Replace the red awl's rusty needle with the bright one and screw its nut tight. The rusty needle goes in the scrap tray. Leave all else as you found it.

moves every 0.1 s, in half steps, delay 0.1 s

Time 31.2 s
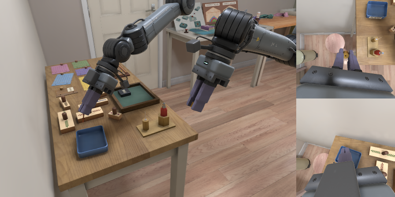C530 R449584374454570445424500564001e531518470 L528573361461589478473511596017e620553414

hold
R500506500e504512501 L500508500e505512503
R500522500e504526501 L500522500e505526503
R502540500e500536500 L502538500e504538503
R500548500e495532497 L500546502e501542506
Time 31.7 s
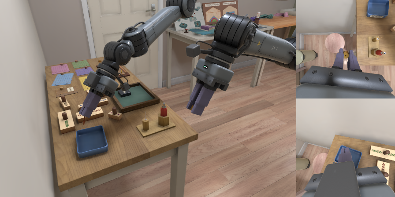C530 R449587374454570445424500564001e532521470 L528577361461589478473511596017e621556414

R498550500e491522496 L500552500e500542508
R498544500e496532497 L500544500e499540506
R500540500e502542500 L500538500e500540502
R500540498e500540500 L500538500e500540500
R498540500e500542500 L500540498e500542500
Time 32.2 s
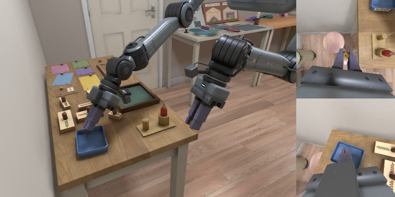C530 R449600374454570445424500564001e531530469 L528589361461589478473511596017e621567416

R498534500e507556504 L498534500e501542496
R500522500e511554506 L500520500e501532494
Re505526503
hold
hold
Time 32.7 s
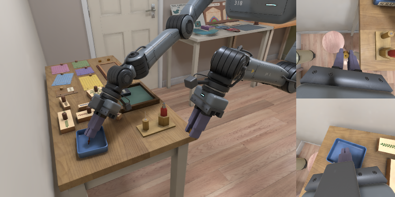C530 R449606374454570445424500564001e532542470 L528595361461589478473511596017e621577414

hold
hold
R500500500498500500521
R500500500
R500502500500500500500
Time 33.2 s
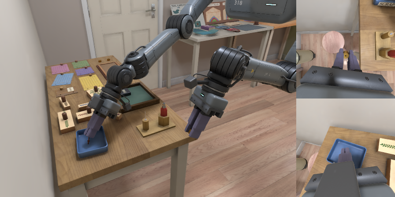C530 R449606374454569445424500565001e532542470 L528595361461589478473511596017e621576414

R500500500
hold
hold
hold
hold
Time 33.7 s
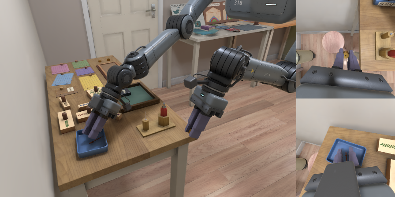C530 R449606374454569445424500564022e532542470 L528595361461589478473511596017e621576414

hold
hold
R500498500e498492498 L500498500
R500486500e498482498 L500486500e499484504
R500470500e500468500 L498470500e499470504
